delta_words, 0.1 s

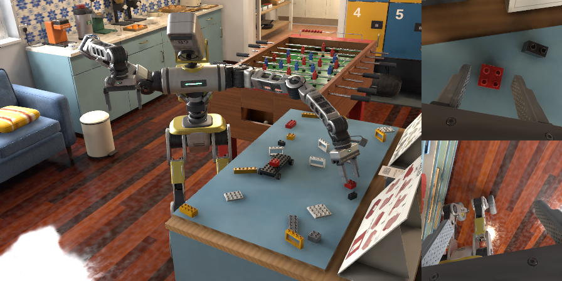R -374 602 1533, 0 100 0, -100 0 -3, 110. L 490 869 1357, 23 92 -32, -81 0 -59, 56. Base. Camera 1743, -2 45 89, 100 5 0

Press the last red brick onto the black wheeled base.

R right 0 L down 17 near 1 tipaway 0 B500500500
